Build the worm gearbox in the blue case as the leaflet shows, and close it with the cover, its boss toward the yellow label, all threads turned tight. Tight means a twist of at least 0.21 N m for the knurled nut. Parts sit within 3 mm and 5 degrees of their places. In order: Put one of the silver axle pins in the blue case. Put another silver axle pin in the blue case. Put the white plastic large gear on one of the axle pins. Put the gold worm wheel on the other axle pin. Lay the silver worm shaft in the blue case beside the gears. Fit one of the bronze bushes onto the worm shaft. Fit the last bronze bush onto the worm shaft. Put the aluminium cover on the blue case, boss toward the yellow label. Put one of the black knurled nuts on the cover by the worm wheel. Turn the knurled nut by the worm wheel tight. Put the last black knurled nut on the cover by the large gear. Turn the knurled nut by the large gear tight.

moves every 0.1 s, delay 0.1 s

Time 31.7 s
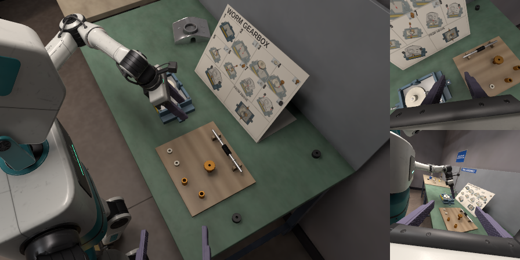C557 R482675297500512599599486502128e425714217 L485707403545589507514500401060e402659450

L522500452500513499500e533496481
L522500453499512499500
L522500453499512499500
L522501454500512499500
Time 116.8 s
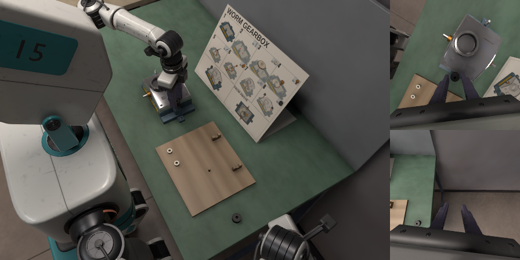C557 R560694289543589516535500406040e492659219 L476716421500600500537500593038e414651463

L500500500500448500500
L500500500500446500500
L500500500500446500500e499495500
L500500500500446500500
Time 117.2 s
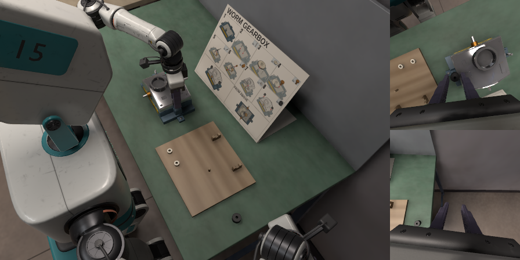C557 R560694289543589516535500406040e492659219 L476716421500600500465500594038e414651463

L500500500500446500500
L500500500500446500500
L500500500500446500500e500495499
L500500500500446500500
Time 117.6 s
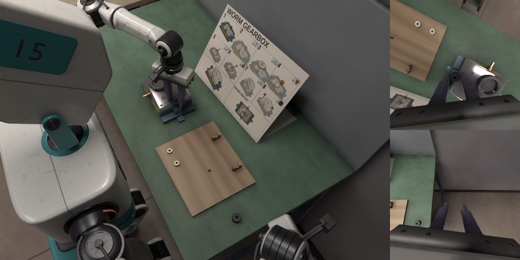C557 R560695289543589516535500406040e492659219 L476716421500600500407500537038e414649463

L500499500500446499500
L500500500500446499500
L500500500500446500500e500495499
L500500500500446500500
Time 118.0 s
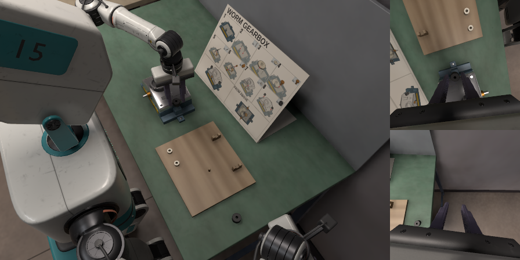C557 R560694289543589516535500406040e492659219 L476716422500600500410500457038e413648462

L500500500500446500500
L500500500500446500500
L500500500500446500500e498494500
L500500500500446499500
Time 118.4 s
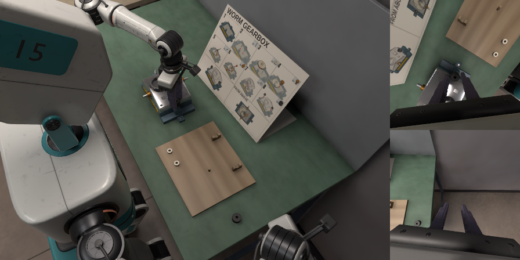C557 R560694289543589516535500406040e492659219 L476716421500600500471500404038e414646462

L500500499500446499500
L500500500500446500500
L500500500500446500500e501494498
L500500500500446500500
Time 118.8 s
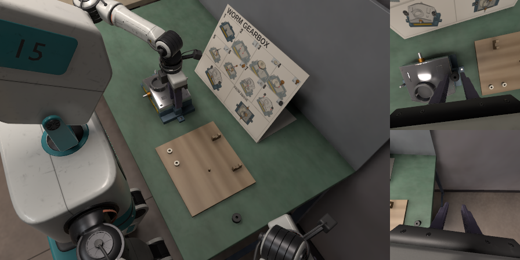C557 R560694289543589516535500406040e492659219 L476716421500600500551500414038e413645462

L500500500500446500500
L500500500500446500500
L500500500500446500500e500492498
L500500500500446500500
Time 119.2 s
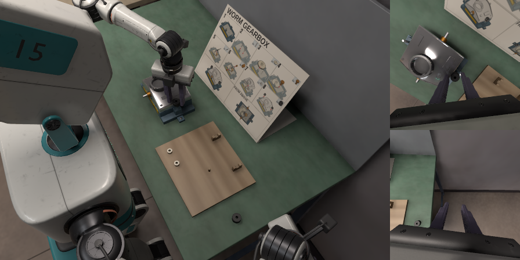C557 R560694289543589516535500406040e492659219 L476716421500600500598500480038e413643461

L500500500500446500500
L500500500500449500462
L500500500500467500500
L500500500500487500500
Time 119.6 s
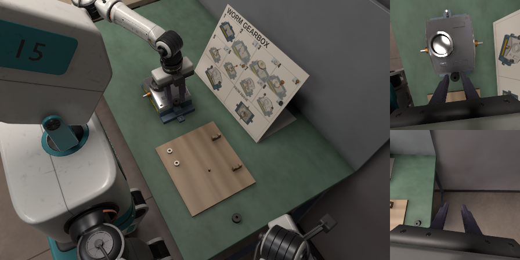C557 R560694289543589516535500406040e492659219 L476716421500600500582500557038e413640461

hold
hold
hold
hold
L500500500500523500500
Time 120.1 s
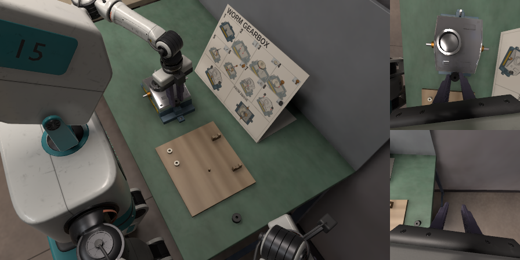C557 R560694289543589516535500406040e492659219 L476716421500600500575500566027e413640461

L500500500500546500500
L500500500500553500500e499503501
L500500500500553500500
L500500500500554500500
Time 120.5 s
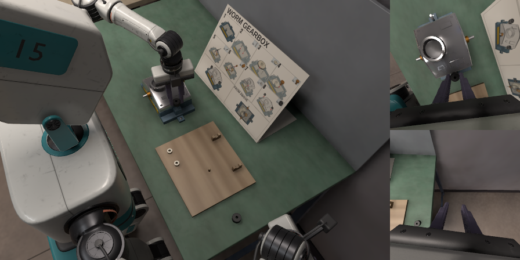C557 R560695289543589516535500406040e492659219 L476716421500600500598500517027e413641461

L500500500500554500500
L500500500500554500500e501502500
L500500500500554500500
L500500500500554500500
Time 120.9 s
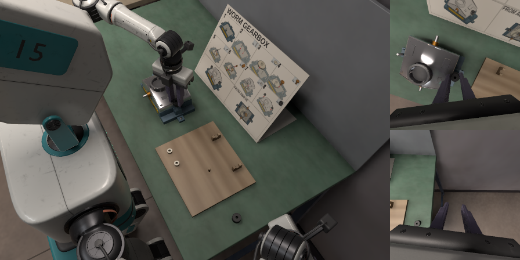C557 R560694289543589516535500406040e492659219 L476716421500600500580500439027e413643462

L500500500500554500500
L500500500500554500500e501502500
L500500500500554500500
L500500500501554500500
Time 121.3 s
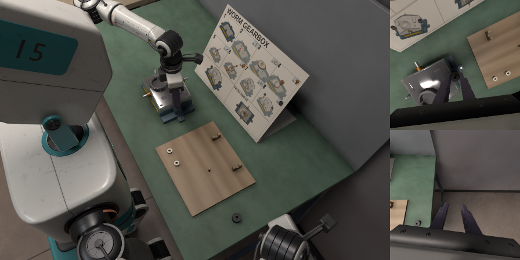C557 R560694289543589516535500406040e492659219 L476717421500600500509500400027e413645462

L500500500501554500500
L500500500500554500500
L500500500500554500500e500500500
L500500500500554500500
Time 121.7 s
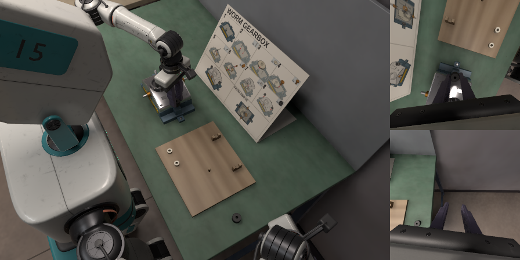C557 R560694289543589516535500406040e492659219 L476717421500600500433500426027e413648462

L500500500500554500500
L500500500500554500500
L500500500500554500500
L500500500500553500500e500500500
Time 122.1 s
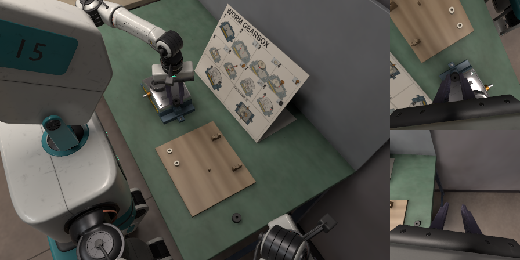C557 R560695289543589516535500406040e492659219 L476717421500600500400500499027e413649463

L500500500500553500500
L500500500500554500500
L500500500500554500500
L500500500500554500500
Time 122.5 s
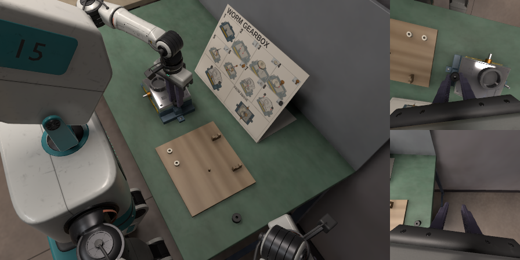C557 R560694289543589516535500406040e492659219 L476717421500600500431500573027e414650463

L500500500500554500500e500501500
L500500500500554500500
L500500500500551500510
L500500500500534500507
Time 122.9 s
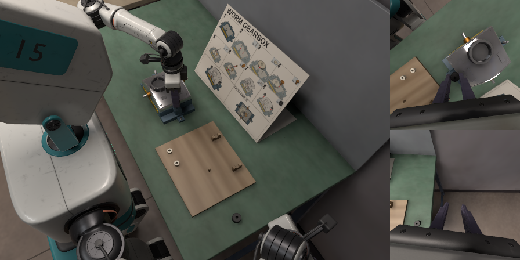C557 R560695289543589516535500406040e492659219 L476717421500600500507500600027e414651463

L500500500500515500511
L500500500500505500500
hold
hold
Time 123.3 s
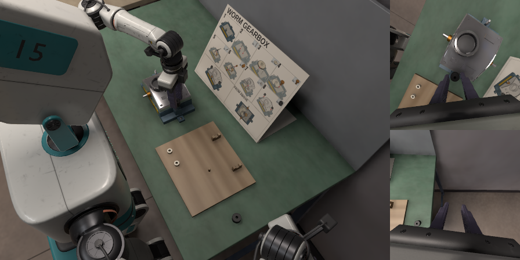C557 R560694289543589516535500406040e492659219 L476717421500600500539500592034e414652463

L500500500500496500500
L500500500500477500500e499496500
L500500500500456500500
L500500500500447500500
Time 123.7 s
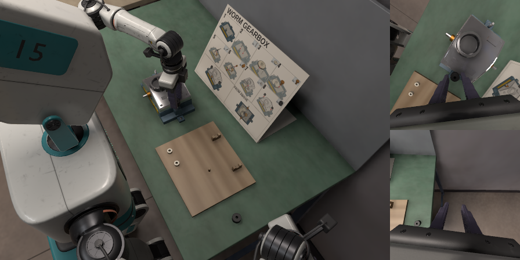C557 R560694289543589516535500406040e492659219 L476717421500600500525500597038e414651463

L500500500500446500500
L500500500500446500500e499495500
L500500500500446500500
L500500500500446500500
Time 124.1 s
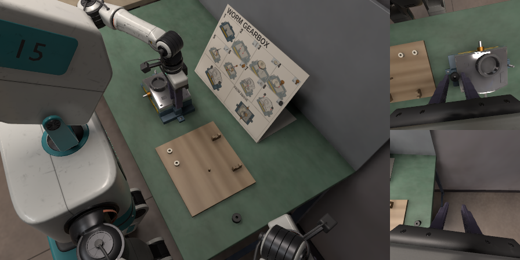C557 R560694289543589516535500406040e492659219 L476717421500600500446500584038e414650463

L500500500500446500500
L500500500500446500500e500495499
L500500500500446500500
L500499500500446499500
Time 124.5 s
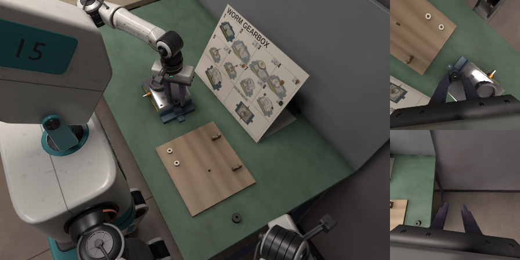C557 R560695289543589516535500406040e492659219 L476717421500600500401500517038e414649463

L500500500500446499500
L500500500500446500500e500495499
L500500500500446500500
L500500499500446500500
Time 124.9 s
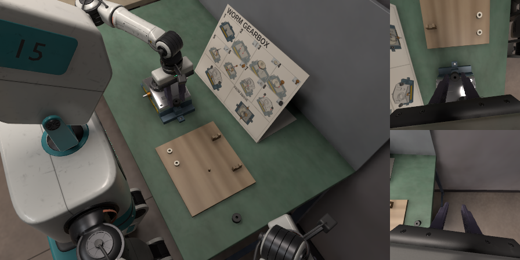C557 R560694289543589516535500406040e492659219 L476717422500600500421500439038e413647462

L500500500499446500500
L500500500500446500500e498494500
L500500500500446500500
L500500500500446500500
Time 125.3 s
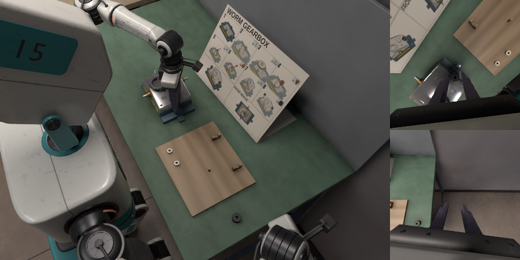C557 R560694289543589516535500406040e492659219 L476717422500600500492500400038e413646462

L500500500500446500500
L500500500500446500500e499494499
L500500500500446500500
L500500500500446500500
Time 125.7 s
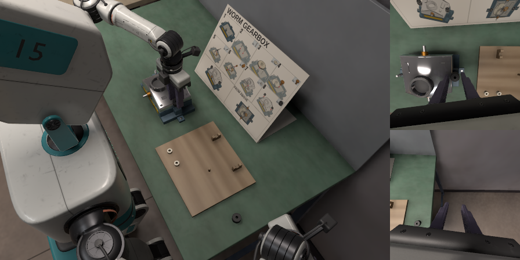C557 R560695289543589516535500406040e492659219 L476717421500600500568500427038e413644462

L500500500500446500500
L500500500500446500500e500493498
L500500500500446500500
L500499499500446500500
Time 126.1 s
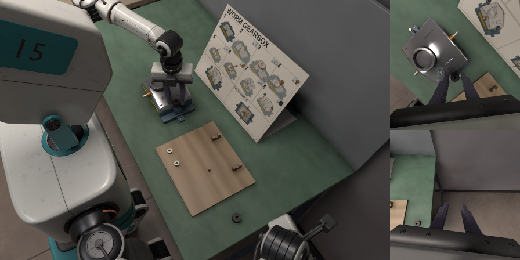C557 R560695289543589516535500406040e492659219 L476717422500600500600500501038e413642461

L500500500500450500462
L500500500500468501500
L500500500500487501500
L500500500500496500500
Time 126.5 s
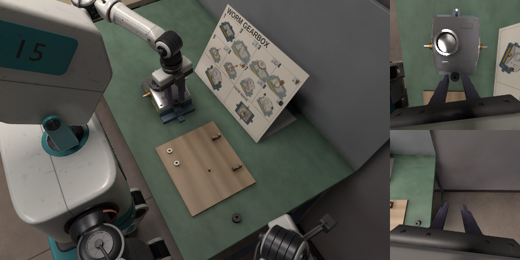C557 R560694289543589516535500406040e492659219 L476717421500600500577500564038e413640461

hold
hold
hold
hold
L500500500500523500500
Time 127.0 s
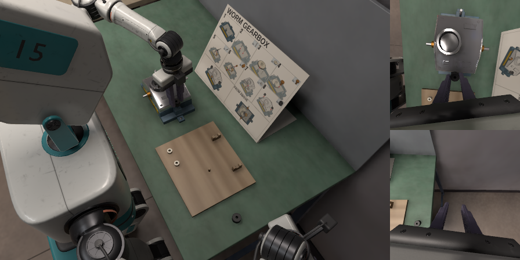C557 R560694289543589516535500406040e492659219 L477717421500600500575500567027e413640461

L500500500500546500500e500502501
L500500500500553500500
L500500500500554500500
L500500500500554500500
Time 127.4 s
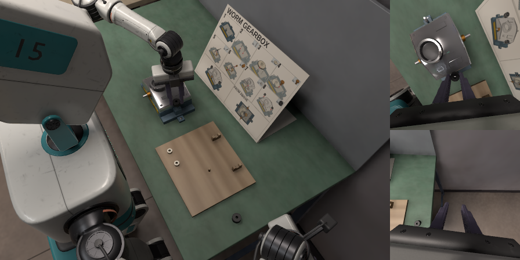C557 R560694289543589516535500406040e492659219 L476717421500600500600500508027e413641461

L500500500500554500500
L500500500500554500500e500502500
L500500500500554500500
R500500500 L500500500500554500500
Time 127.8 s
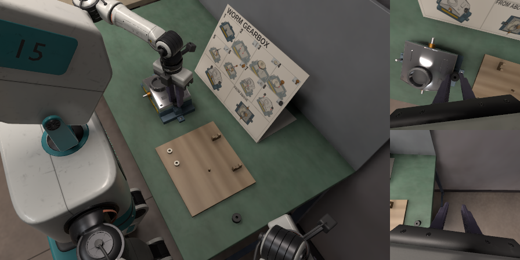C557 R560695289543589516535500406040e492659219 L476717421500600500573500432027e413644462

L500500500500554500500
L500500500500554500500e501502500
L500500500500554500500
L500500500500554500500
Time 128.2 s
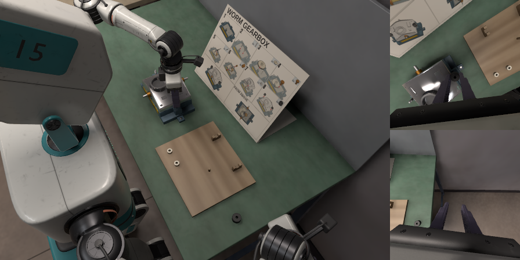C557 R560695289543589516535500406040e492659219 L476717421500600500499500400027e413646462

L500500500500554500500
L500500500500554500500e501502500
L500500500500554500500
L500500500500554500500
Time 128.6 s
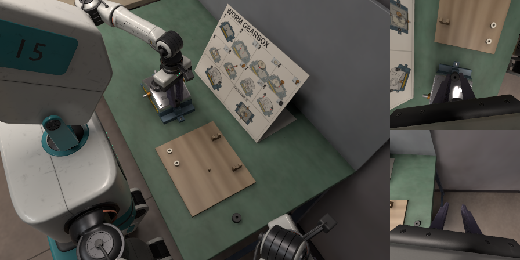C557 R560694289543589516535500406040e492659219 L476717421500600500426500433027e413647462

L500500500500554500500e501503500
L500500499500554500500
L500500499500554500500
L500500499500554500500e500500500
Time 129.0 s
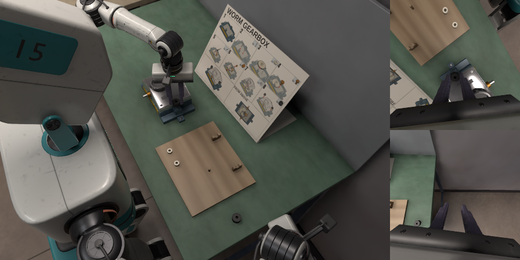C557 R560695289543589516535500406040e492659219 L476717422500600500400500510027e414649463

L500500499500554500500
L500500500500554500500
L500500500500554500500
L500500500500554500500
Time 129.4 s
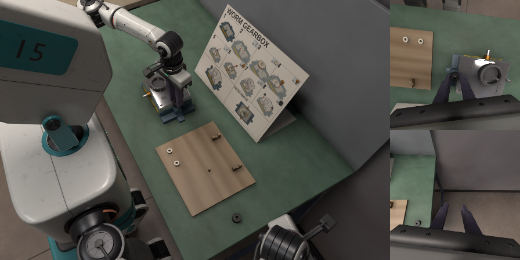C557 R560695289543589516535500406040e492659219 L477717421500600500440500580027e414650463

L499500500500554500500e500501500
L499500500500554500500
L500500500500551500510
L500500500500534500507
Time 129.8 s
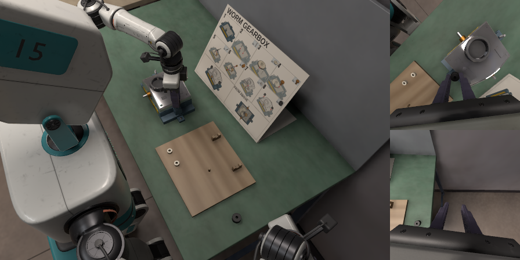C557 R560695289543589516535500406040e492659219 L477717421501600500517500598027e413651463

L500500500500515500511
L500500500500505500500
L500500500500497500500
L500500500500478500500
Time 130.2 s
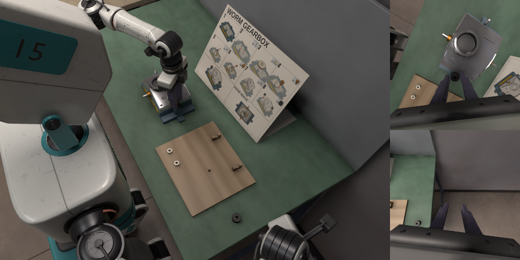C557 R560695289543589516535500406040e492659219 L477717421501600500539500592034e413652463

L500500500500459500500e501496499
L500500500500450500500
L500500500500449500500
L499500500500449500500e500495499
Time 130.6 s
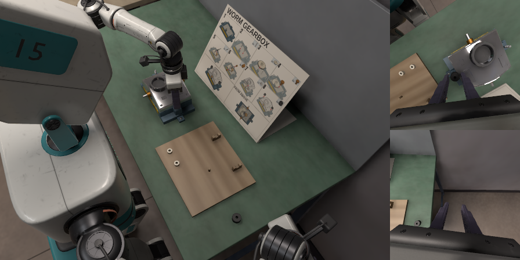C557 R560695289543589516535500406040e492659219 L477717421501600500479500598038e414651463

L500500500499449500500
L500500500499449500500
L500500500500449500500
L500500500500449500500e501496499
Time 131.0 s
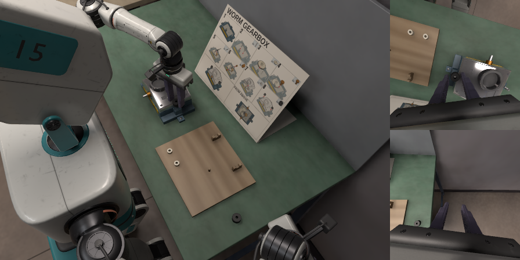C557 R560695289543589516534500406040e492659219 L476717421500600500416500554038e413650463

L500500500500449500500
L500500500500449500500
L500500500500449500500
L500500500500449500500e500495499
